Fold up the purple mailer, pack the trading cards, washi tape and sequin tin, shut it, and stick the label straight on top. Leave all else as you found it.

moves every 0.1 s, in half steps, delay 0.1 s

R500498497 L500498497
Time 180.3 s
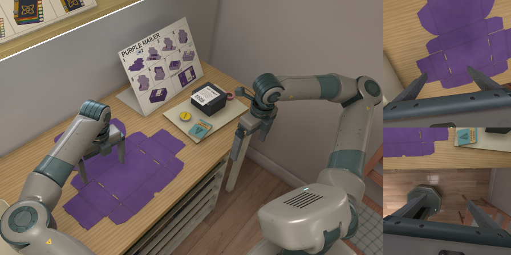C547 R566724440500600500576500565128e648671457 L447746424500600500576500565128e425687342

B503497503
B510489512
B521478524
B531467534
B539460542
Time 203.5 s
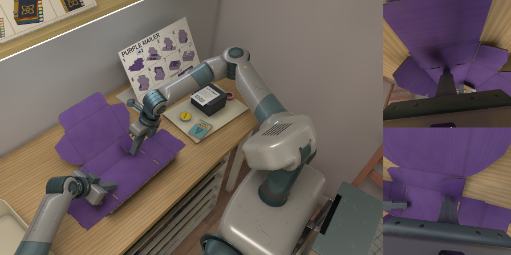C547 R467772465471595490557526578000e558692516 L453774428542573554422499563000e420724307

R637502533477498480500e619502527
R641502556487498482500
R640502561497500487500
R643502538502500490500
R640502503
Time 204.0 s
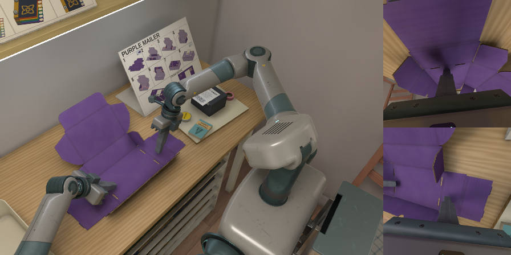C547 R493772471482596479560528575000e581692521 L453774428542573554422499563000e420724307

R622504455496500501500
R591506422487500509500
R530508421479500515500e547522499
R473506444476498518500e508518501
R427502486481500514500
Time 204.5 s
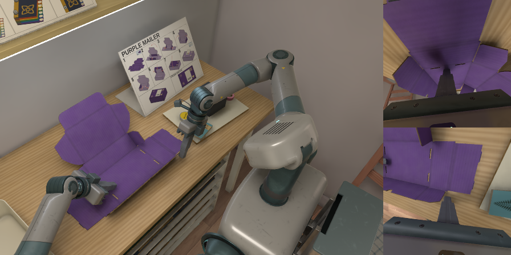C547 R514773464479595475559532574000e601695521 L453774428542573554422498563000e420724307

R402496515
R388488514499500498500
R385480499508500493500
R390484468515498487500e336470488
R403488446519500486500e329464479 Le499502511
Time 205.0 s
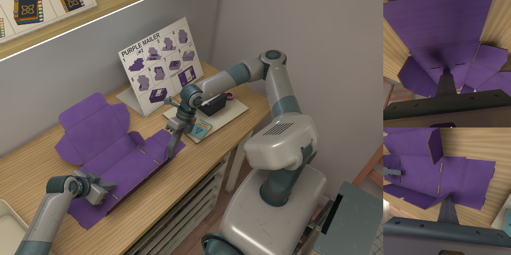C547 R496771464476592469558539572000e584694521 L453774428542573554422498563000e420724307

R435494434519500486500
R468502432515500490500
R492508436510500494500
R502508448505502496500
R492502478502510496500
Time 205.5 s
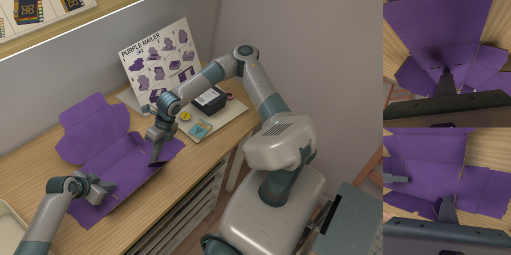C547 R486771453483596479560527575000e564690517 L453774428542573554422499563000e420724307

R480494507498520494500
R468480530496532493500
R466464537497542490500
R469448532498548489500e489460494
R476436524500550487500
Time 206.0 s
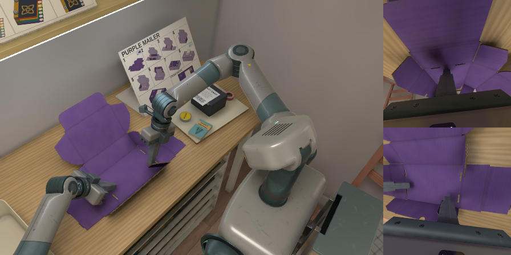C547 R483769453484597480571525566000e560689516 L453774428542573554422499563000e420723307

R483428517501552486500
R487426516501552486540
R492432515501552486540
R492440515500552487540
R495456515501554489540
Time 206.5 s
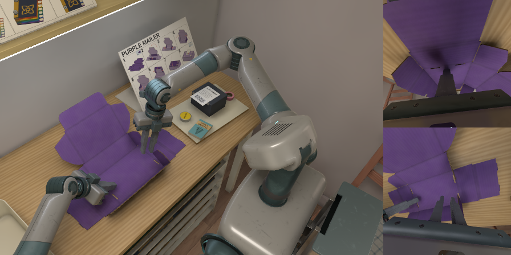C547 R480755458488598486592517535045e558677514 L453774428542573554422498563000e420723307

R499472517499554490540
R503486519501554492540e502476496
R505494522502554493540
R507498520502554493514
R507500520502554493500
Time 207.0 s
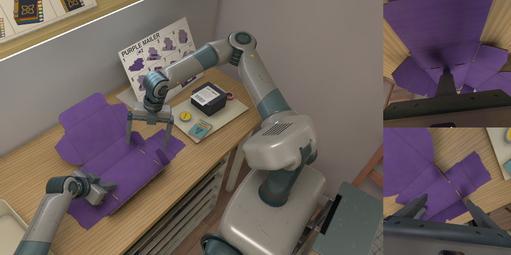C547 R479751461489599489599511503125e558673513 L453774428542573554422498563000e420723307

R509504519502554493500
R509506519502554493500
R512508516502554493500
R512510514502554493500e502490499
R515514511503552495500e500490497
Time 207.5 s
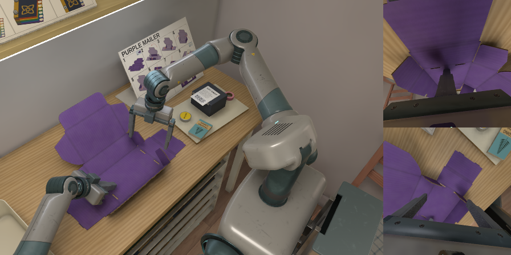C547 R481751464491599494594507468127e558672513 L453774428542573554422498563000e420723307

R515516508503550495500e497492497
R515518505502544496500e499496498
R511514504502536496500
R508510503500524497500
hold
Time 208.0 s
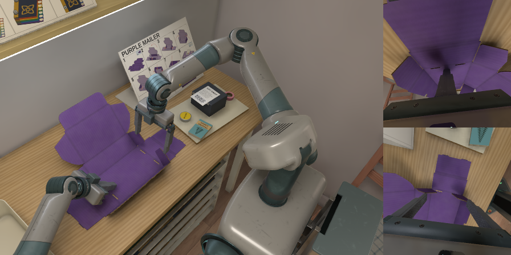C547 R484754466493600498580504440127e558670512 L453774428542573554422498563000e420723307

hold
hold
hold
R505508496509500511500
R506514495516498518500
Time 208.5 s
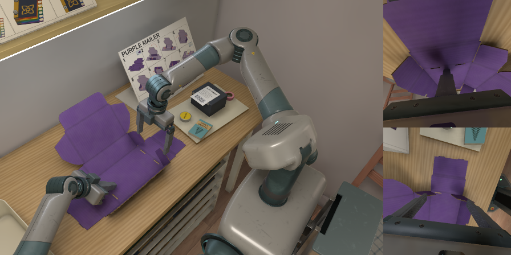C547 R485755466494600499576504435127e558670512 L453774428542573554422498563000e420723307

R497514503517498520500
R481508514513498515500
R468512525510500512500
R462518530508500509500
R468528525499500498500
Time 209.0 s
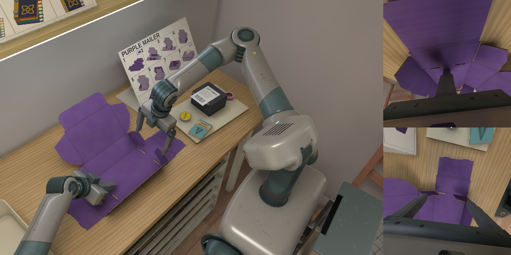C547 R482755469483598507576517437126e559670513 L453774428542573554422498563000e420723307

R479538515488500486500
R493536504
R503528495493500492490e492510499
R512522487
R517520483503502503478
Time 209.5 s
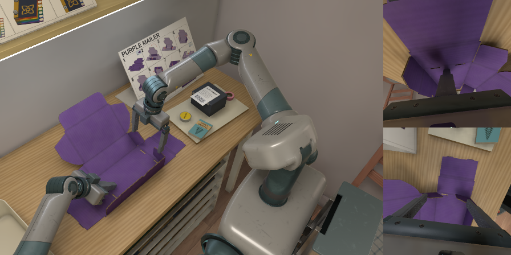C547 R479758470489599502577509436117e557672513 L453774428542573554422498563000e420723307

R518522482499502498500
R518524482496500495490
R521526479493500492500
R520528480490500488492
R521532479487502482500
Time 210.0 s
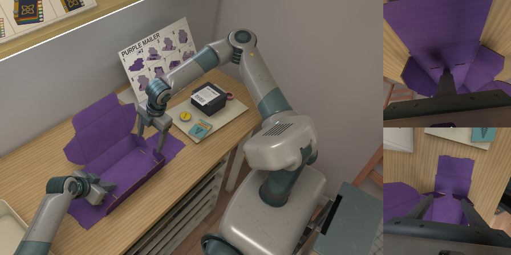C547 R482758467490600501577508436081e557671512 L453774428542573554422498563000e420724307

R517532480485502479492
R514532483486502481500
R509530489
R505532493
R503534495
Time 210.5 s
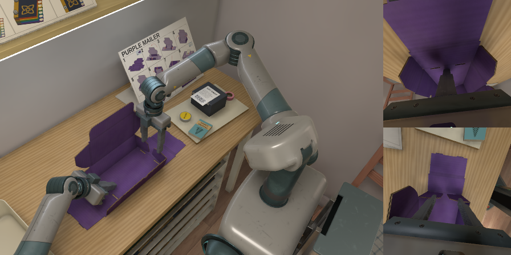C547 R484759465500600494576496435070e555673512 L453774428542573554422498563000e420724307

R503536497
hold
hold
L505518496
L503502495493502501500
L495492485501508502500
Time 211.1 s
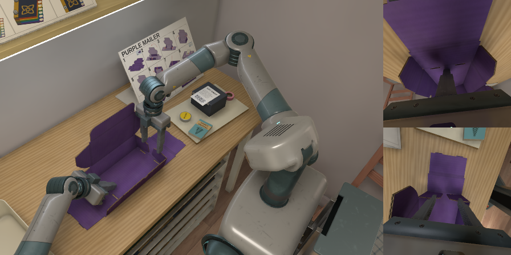C547 R484759465500600493576496435069e555674512 L453774428542573554422498563000e420724307

L486484472511514504500
L474478454519524507500
L466476442523530514500
L465484435517534523500
L468494432508536530500
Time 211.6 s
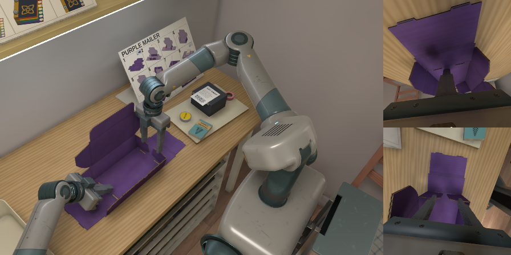C547 R484759465500600493576496435069e555673512 L449771421545570555430489571000e421724298

L471498430502536536500
L471502430499536538500
L474502430497536539500
L477504430497536539500
L494504431499538538500
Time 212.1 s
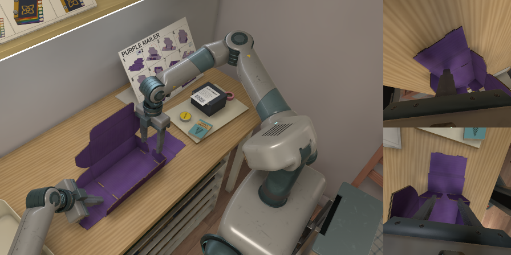C547 R484759465500600493576496435069e555673512 L444770409540578548451475583000e421720292

L509506431499540535500
L533508434500542534500e505478466
L551508437502544530500
L565508447504544529500
L573510459505544527500
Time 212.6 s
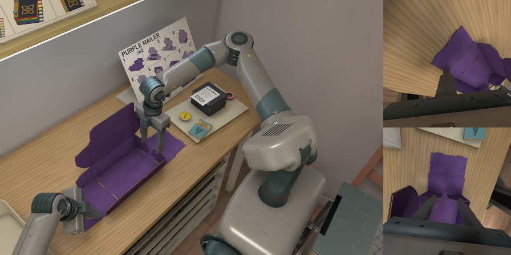C547 R484759465500600493576496435069e555673512 L446771396531587539481466592000e422715285

L576510493508546525500
L569508528511546519500
L531506560513546518500
L490504577510542518500
L464498584509542519500
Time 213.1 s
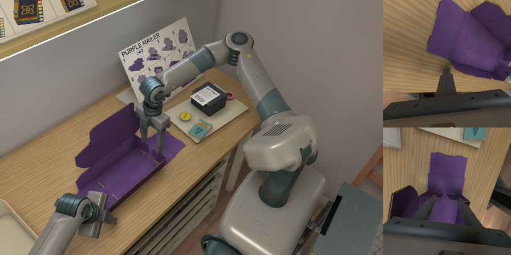C547 R484759465500600493576496435069e555673512 L459773394528589535515460590000e421716289

L461494586504542520500e480488602
L470488594501542523500
L487488601495542525500
L511490599494538526500
L533492585491532526500
